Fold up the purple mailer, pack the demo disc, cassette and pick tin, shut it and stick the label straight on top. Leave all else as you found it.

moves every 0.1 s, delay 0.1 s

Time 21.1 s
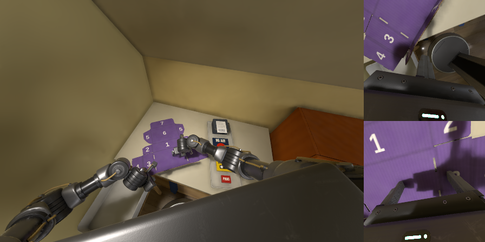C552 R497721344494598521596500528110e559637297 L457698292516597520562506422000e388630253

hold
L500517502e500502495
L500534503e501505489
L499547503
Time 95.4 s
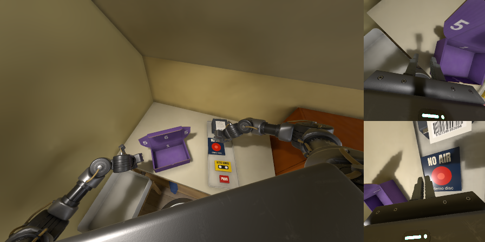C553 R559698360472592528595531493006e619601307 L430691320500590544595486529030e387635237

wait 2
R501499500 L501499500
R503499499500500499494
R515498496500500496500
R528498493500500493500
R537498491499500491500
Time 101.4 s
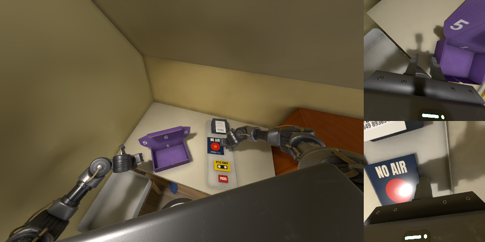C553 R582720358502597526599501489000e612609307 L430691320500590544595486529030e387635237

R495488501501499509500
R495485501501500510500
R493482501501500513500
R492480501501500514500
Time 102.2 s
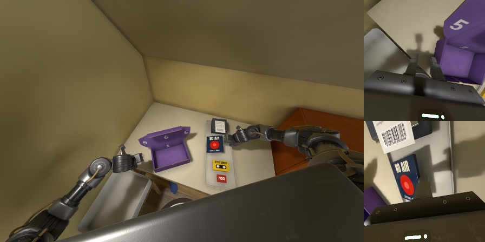C553 R578707359472592529594532490000e625601301 L430691320500590544595486529030e388635237

R483480501502500518500
R480481502502500518500
R478485502501500518500 L499502500
R476487502501500518500
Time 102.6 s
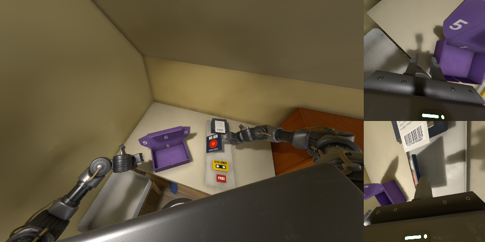C553 R572699360451582531584553491000e629600298 L430691320500590544595486529030e388635238

R475490502502499518500 L499501500
R474491501502500517536
R479494501501500512500
R485495500500500506500
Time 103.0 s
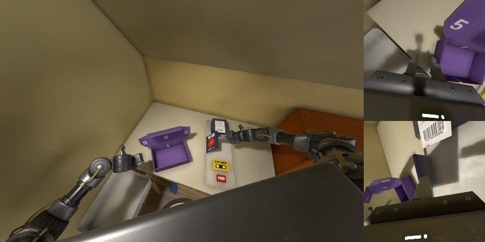C553 R564694361434567533569572493000e628603295 L430691320500590544595486529030e388635237

R491492501500500502500e500496503 L500499500
R493491501500500501500
R496494500 L501499500
R498499500500500499500
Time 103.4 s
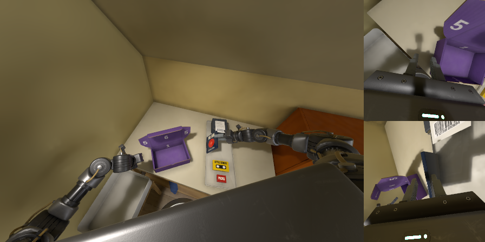C553 R560692361431565533567574493036e628602296 L431691320500590544595486529030e388635237

R498504500499500491500
R495509501498500482500
R492511501497500475500
R492512500497500473500 L499500500
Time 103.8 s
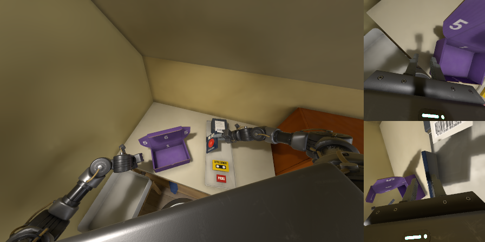C553 R558694361442575531577563492036e626601300 L431691320500590544595486529030e388635237

R493511500497500473500
R495510500498500476472
R497506501499500484500
hold
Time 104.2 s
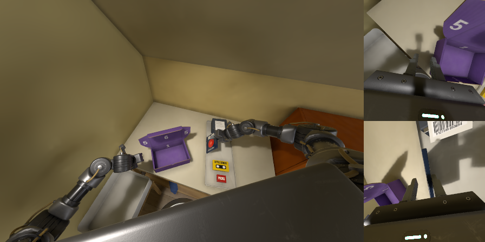C553 R556698361470591529594534490036e618603307 L431691320500590544595486529030e388635237

hold
hold
R499501500 L499501499
hold
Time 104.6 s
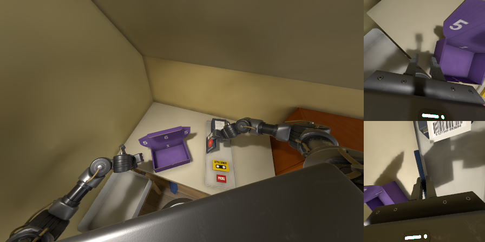C553 R556698361473592529595531490010e618603308 L431691320500590544595486529030e388635237

R498501500500499500497
hold
R499501500
hold
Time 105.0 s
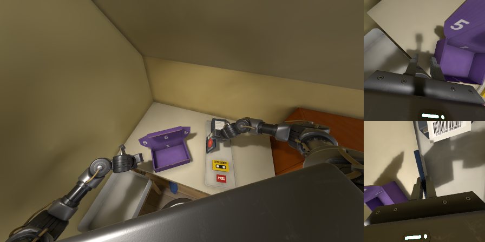C553 R556698361474592529595530490010e617603308 L430691320500590544595486529030e387635237

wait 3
R499487499501500501500
R499473497503501501500e514485498
R500456492510503502500e527479488
R499449483516504503500e535479477 L501498500
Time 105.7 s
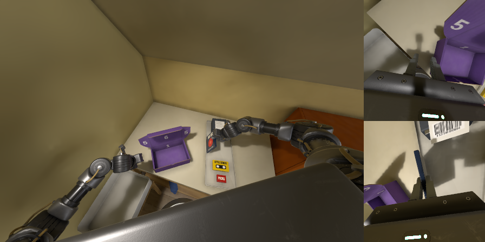C553 R556692360474591532595531490010e623598306 L430691320500590544595486529030e388635237

R488450475518502505500e531486473
R473458471516498507500e518496479
R455475472510492506500
R442490475504488505500
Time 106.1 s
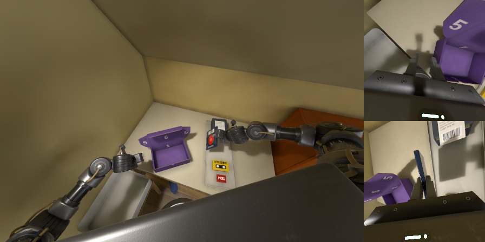C553 R549674351468580550592539497010e630596299 L430691320500590544595486529030e388635238

R434499479500488504500
R435501480499490503500
R436500480500492502500e461527518
R436499480500493502500e457526518
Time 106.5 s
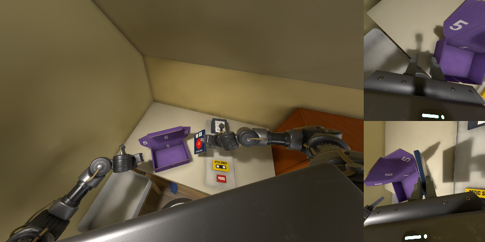C553 R526673342458578546590543510010e618606304 L431691320500590544595486529030e388635237

R437499481500495502500e454526517 L500500499
R436500481500495502500e450526515
R435500481500495502500e447525513
R435501481500495502500e445522510 L499501500
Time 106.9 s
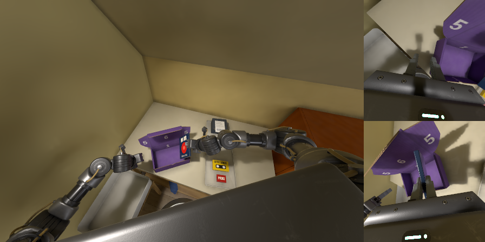C553 R501673335452577543588545517010e599616311 L431691320500590544595486529030e388635237

R437501482500495501500
R438500481500495501500
R443499483500495502500e448513503
R452499485500496502500e457509502
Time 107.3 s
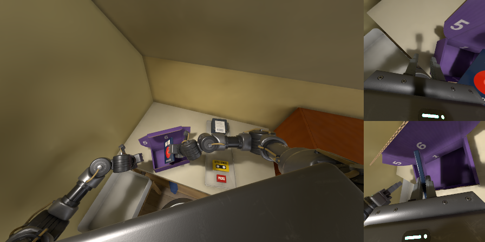C553 R476673328449576539586546523010e578623312 L430691320500590544595486529030e388635237

R471498492e473503502 L501499500
R489500496e489502499 L501500500
R500499500 L501499500
R502499499 L501499500
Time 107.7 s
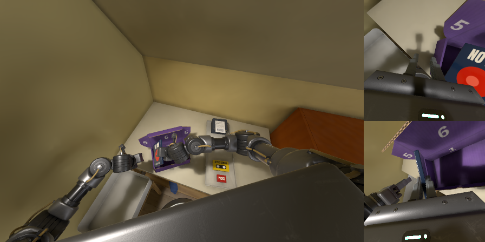C553 R466673325447576538585547525010e571624312 L431691320500590544595486529030e388635237

hold
hold
R498511508496498499500 L499501500
R497522516493496498500
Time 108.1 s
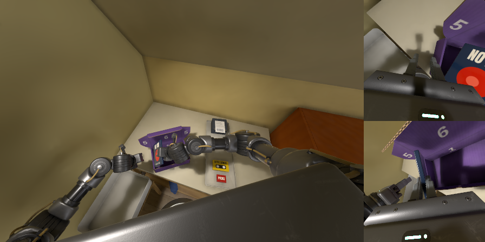C553 R466673325446576537584547525010e571624313 L431691320500590544595486529030e388635237

R497530519491495497500
R496530515491495497500 L501499500
R496532511491495497500e483496506
R495531509491495497500
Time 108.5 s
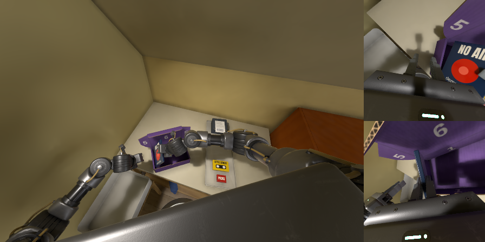C553 R465685331447581525585547525010e566624314 L431691320500590544595486529030e388635237

R495530507492495497500
R495526505493496498500
R496522503496498499500
R496517502498499499540
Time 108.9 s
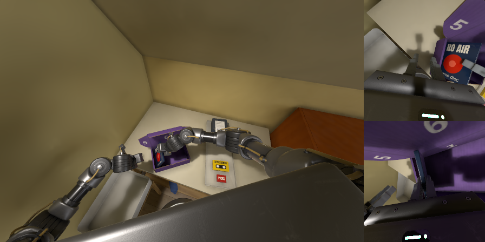C553 R463696334449585513585547525010e559623314 L431691320500590544595486529030e388635237

R497510500
hold
hold
hold
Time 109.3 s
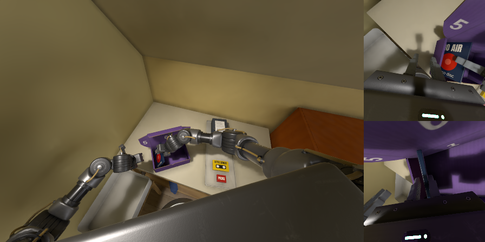C553 R461700335450586512585546525035e557624314 L431691320500590544595486529030e388635237

R500502499 L499501500
R502502500500500501500
R508506502499500502500
R516510505499500504500
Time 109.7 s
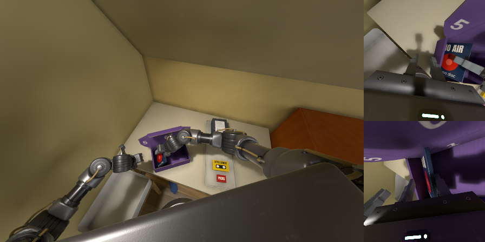C553 R462700334449585512585547525050e558624313 L430691320500590544595486529030e388635237

R520515506499500504500
R521517506 L502498500
R517520505500500500500
R513523503501500497500e498502498
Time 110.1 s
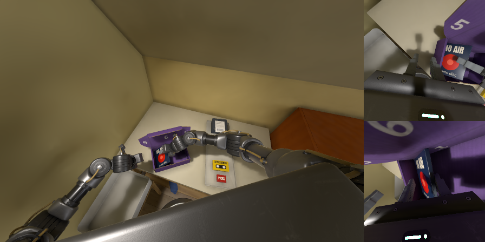C553 R469706337446583511583551525050e563626311 L430691320500590544595486529030e388635237

R509526503502500493500 L499501500
R507527503503500490500 L499502500
R508522503504500485500 L499500500
R510515503506500480500 L500499500
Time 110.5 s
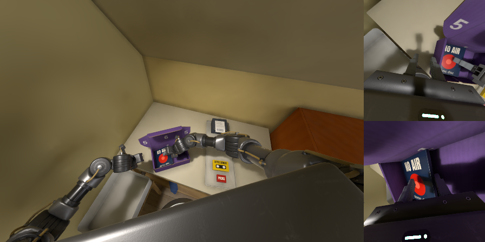C553 R473716338454588513587542526050e557627311 L431691320500590544595486529030e388635237

R508508503508500476500
R506506501507500476500
R509503502505500483500
R514501504503500491500
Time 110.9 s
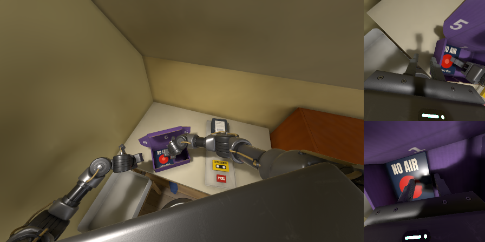C553 R476719339481596521595512529050e545625311 L431691320500590544595486529030e388635237

R520502506e509498505
R521503506
R516503504
hold
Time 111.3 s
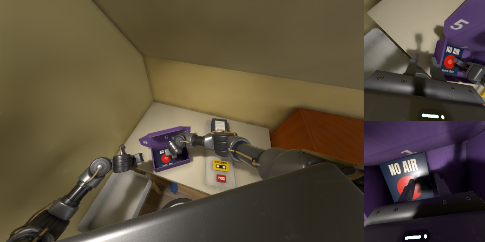C553 R481719341485596523595508529050e549624313 L431691320500590544595486529030e388635237

hold
hold
hold
R501503500500500499500
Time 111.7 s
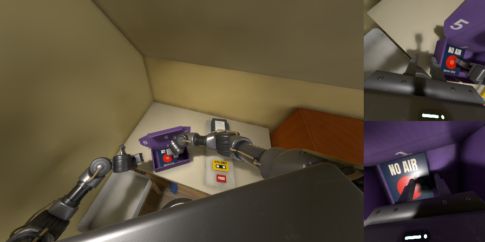C553 R483719341485596523595508529050e550624313 L431691320500590544595486529030e388635238

R500504500 L500501500
hold
hold
hold
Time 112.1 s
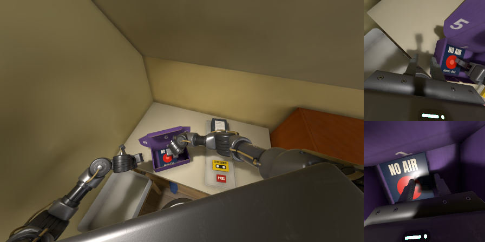C553 R482719341486596523595507529050e549624313 L430691320500590544595486529030e388635238

R500487500504500502500
R500468499508500505500
R501449496512501509500e545494510
R506445489513500511500e549491509
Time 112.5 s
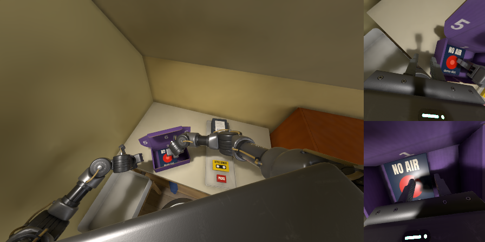C553 R483712340482594529595509529050e559623314 L431691320500590544595486529030e388635237

R519455478511496509500e554490506
R534470471508491505540e558487504 L501499500
R549485475503484500540e560480505
R559493482500478496540e560473506 L500499501
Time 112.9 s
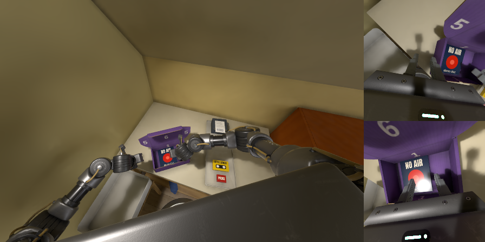C553 R491696333470587540592514538053e580618317 L431691320500590544595486529030e388635237

R562497488499476494531e557469504
R564499489499475493500
R564498489498475492500
R564499489498475492500
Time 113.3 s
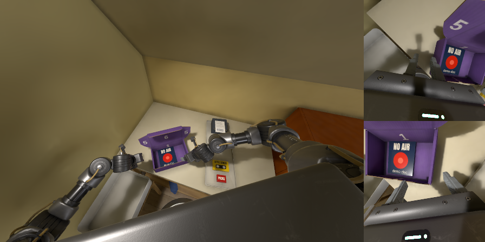C553 R515695328467590529576507565092e602606317 L431691320500590544595486529030e388635237

R564498489498475492500e545468491
R564499489498475493500e542468489
R564498490499476493500e539468488
R564499490499476492500
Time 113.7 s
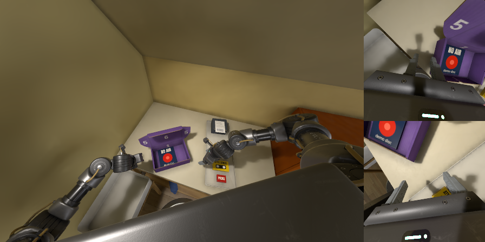C553 R543694323469594515547502588092e619594313 L430691320500590544595486529030e388635237

R564498490499476492500
R561501490498476492500
R550514492498480494500
R534528495499485495500
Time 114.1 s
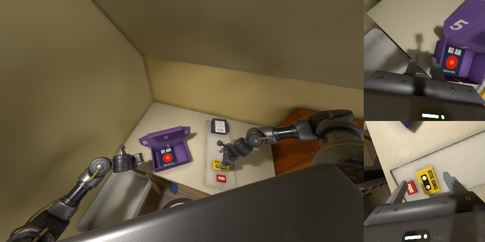C553 R566695320475597505518500598092e629586307 L431691320500590544595486529030e388635238

R514539498500491497500 L499502500
R500540499 L499502500
R495526500 L500500500
hold
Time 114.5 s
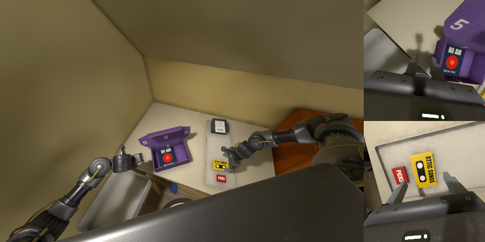C553 R569708319477597502510500599092e625593307 L430691320500590544595486529030e388635237

hold
hold
hold
hold
